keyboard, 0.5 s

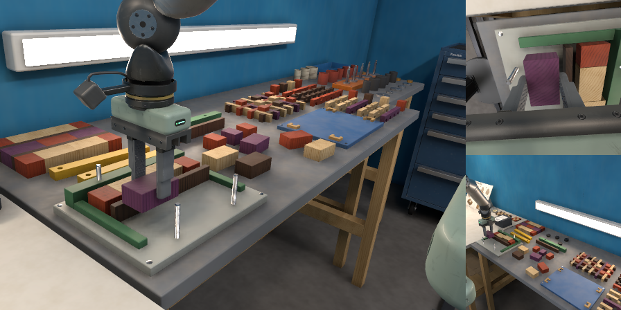R -100 266 516, 0 100 0, -80 0 61, 43. Base. Camera 351, 3 38 92, 100 -7 0

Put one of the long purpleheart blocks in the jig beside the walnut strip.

> a1 f5 x10
